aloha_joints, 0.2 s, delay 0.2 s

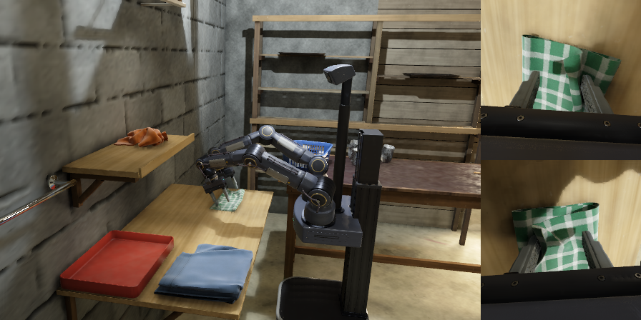R joints 4 62 24 56 -33 96 -66, 537 -153 34, -43 0 -90, -90 0 43, 56. L joints -13 69 9 45 -18 97 -65, 546 42 34, -42 0 -91, 91 -1 -42, 56. Torso joints 413. Base. Camera 177 1826 770, 15 -95 -27, -99 -16 2
[-0.228, 1.208, 0.154, 0.780, -0.311, 1.693, -1.136, 0.51, 0.074, 1.077, 0.416, 0.981, -0.569, 1.679, -1.158, 0.51, 0.413, 0.000, 0.000, 0.000]

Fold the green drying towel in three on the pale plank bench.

[-0.233, 1.165, 0.150, 0.864, -0.324, 1.612, -1.117, 0.51, 0.082, 1.037, 0.418, 1.054, -0.581, 1.606, -1.139, 0.51, 0.413, 0.000, 0.000, 0.000]
